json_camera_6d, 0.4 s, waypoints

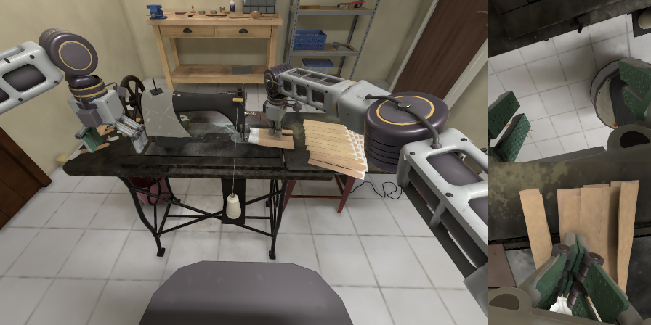R 125 -122 817, 7 63 77, -45 71 -54, 0. L -333 -42 544, 0 73 68, 100 2 -2, 112. Camera 1254, 0 -73 -68
{"right": {"position": [0.125, -0.122, 0.817], "rotation": [0.891, 0.309, -0.332, -0.449, 0.708, -0.545], "gripper": 0.000}, "left": {"position": [-0.333, -0.042, 0.544], "rotation": [0.023, -0.681, 0.732, 1.000, 0.016, -0.016], "gripper": 0.112}}

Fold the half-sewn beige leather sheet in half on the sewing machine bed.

{"right": {"position": [0.132, -0.158, 0.774], "rotation": [0.928, 0.312, -0.202, -0.372, 0.766, -0.525], "gripper": 0.040}, "left": {"position": [-0.333, -0.041, 0.543], "rotation": [0.023, -0.682, 0.731, 1.000, 0.017, -0.015], "gripper": 0.112}}
